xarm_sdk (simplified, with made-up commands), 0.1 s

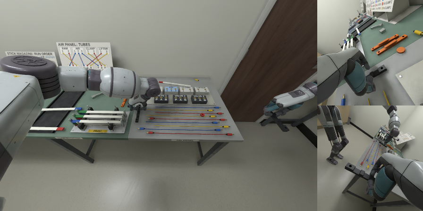R 546 -613 973, -1 0 -100, 4 100 0, 4, tips 25 40 133, 27 74 134, 9 56 79. L 688 147 844, -1 -1 -100, -1 -100 1, 14, tips 24 -34 133, 26 -83 135, 8 -54 93. Base. Head 0 48. Camera 197 0 1437, 67 0 -74, 0 -100 0
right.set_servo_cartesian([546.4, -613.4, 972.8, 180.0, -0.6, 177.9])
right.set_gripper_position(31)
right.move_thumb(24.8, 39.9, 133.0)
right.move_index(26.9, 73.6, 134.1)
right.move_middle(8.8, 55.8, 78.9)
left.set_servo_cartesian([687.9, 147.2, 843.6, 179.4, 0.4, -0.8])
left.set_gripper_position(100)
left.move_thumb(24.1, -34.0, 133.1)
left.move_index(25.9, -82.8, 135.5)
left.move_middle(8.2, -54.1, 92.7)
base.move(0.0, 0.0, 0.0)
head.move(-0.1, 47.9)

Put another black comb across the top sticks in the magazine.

right.set_servo_cartesian([546.2, -613.6, 973.1, 180.0, -0.6, 177.9])
right.set_gripper_position(0)
right.move_thumb(25.9, 45.7, 131.1)
right.move_index(27.9, 67.6, 131.1)
right.move_middle(8.8, 55.3, 79.7)
left.set_servo_cartesian([687.8, 147.2, 825.6, 179.5, 0.3, -1.2])
left.move_thumb(24.3, -34.6, 133.2)
left.move_index(25.6, -83.3, 135.6)
left.move_middle(8.2, -54.9, 92.8)
head.move(0.0, 47.8)
